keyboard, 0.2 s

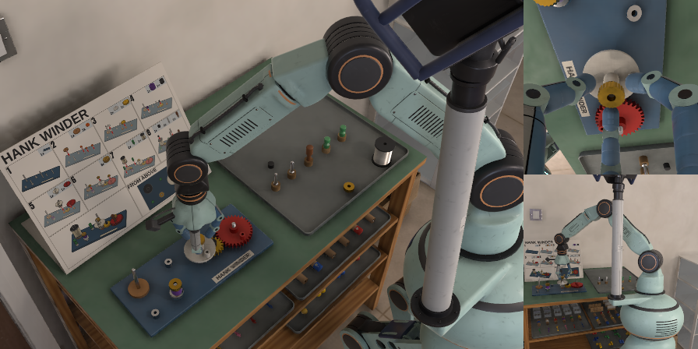R -132 1069 735, 0 100 0, -7 0 100, 33, tips 0 -25 147, 22 12 147, -21 12 147. Base. Camera 1162, 0 76 65, 100 0 0

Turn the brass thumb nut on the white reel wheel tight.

> q25
